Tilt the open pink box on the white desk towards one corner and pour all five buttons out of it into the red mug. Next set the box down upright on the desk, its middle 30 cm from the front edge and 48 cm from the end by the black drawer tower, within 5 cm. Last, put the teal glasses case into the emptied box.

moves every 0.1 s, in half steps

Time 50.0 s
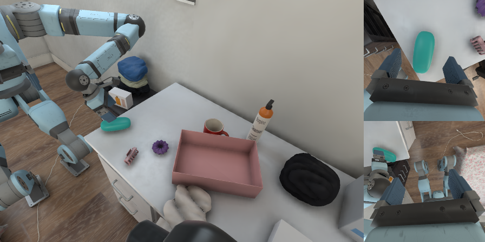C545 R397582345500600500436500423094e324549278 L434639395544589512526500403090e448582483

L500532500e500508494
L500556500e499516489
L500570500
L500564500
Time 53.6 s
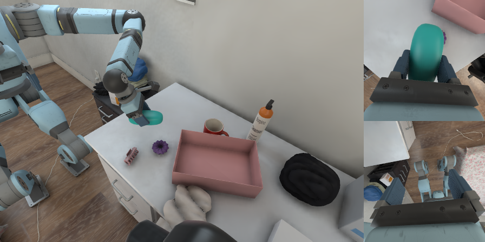C545 R397582345500600500436500423094e324550278 L476629377545589502504501400057e450576475

L608500451498518499500
L608500451498516499500
L610500449498516499500
L608502451500518497500
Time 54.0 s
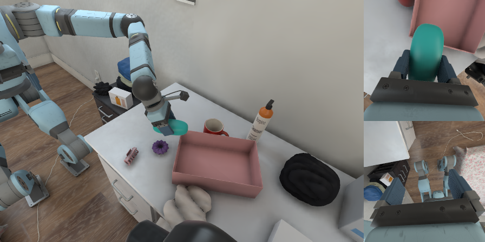C545 R397582345500600500436500423094e324550278 L497629367544590497493500400057e451577463

L610502452500516497500e498506419
L608502451498514499500e492506411
L600502454498512499500e487512405
L589508461500508497500e482516395
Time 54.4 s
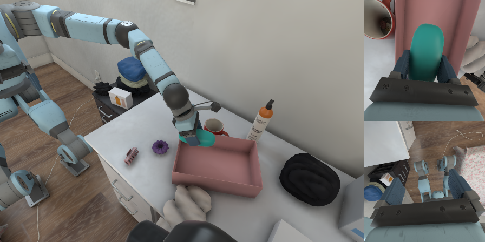C545 R397582345500600500436500423094e325550278 L523629355543590491480500402057e449579443

L558518473
L525524487
L507518498
hold
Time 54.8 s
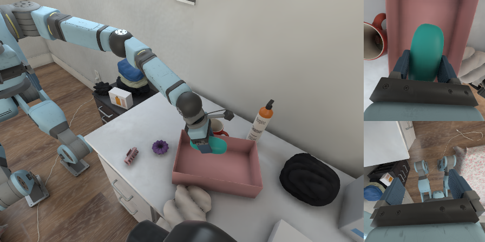C545 R397582345500600500436500423094e324549278 L531633352544589490479500402057e446582432

R500500500
hold
hold
L500502500
L500508500
